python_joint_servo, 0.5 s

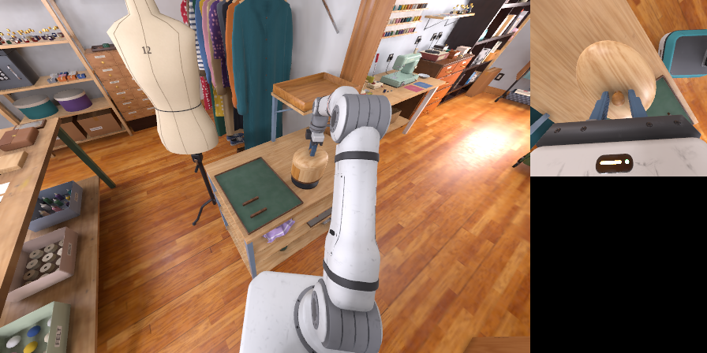R joints 1 42 75 0 63 86, 704 -9 207, 0 0 -100, -100 -5 0, 34. Torso joints 526. Camera 3 157 757, 68 6 -73, 9 -100 0
arm.servo_j([0.015, 0.738, 1.310, 0.001, 1.092, 1.501])
arm.gripper.move(0.034)
torso.move(0.526)

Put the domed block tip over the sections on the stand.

arm.servo_j([0.015, 0.711, 1.280, 0.001, 1.148, 1.501])
arm.gripper.move(0.060)
